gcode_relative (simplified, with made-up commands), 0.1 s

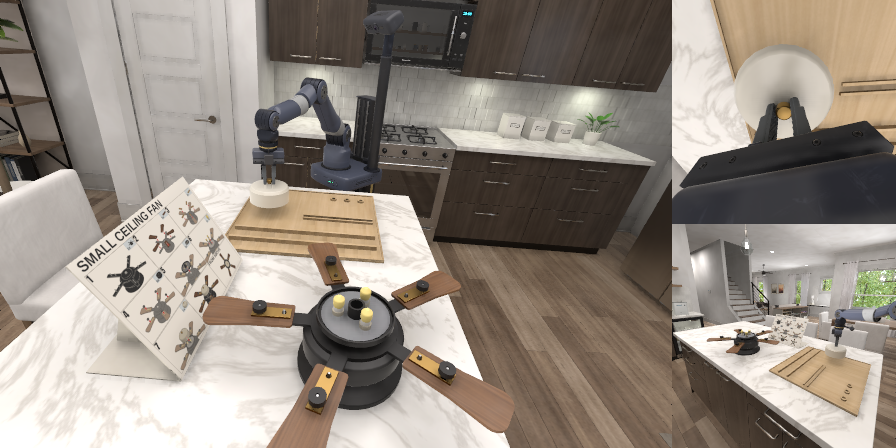R 633 222 141, -1 0 -100, -85 53 1, 21. Base. Camera 1296 1230 614, -63 -61 -47, -72 69 7

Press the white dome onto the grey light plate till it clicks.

G91 G1 X1.6 Y-22.5 Z13.8 A0.1 B0.0 C-2.0 S10.8
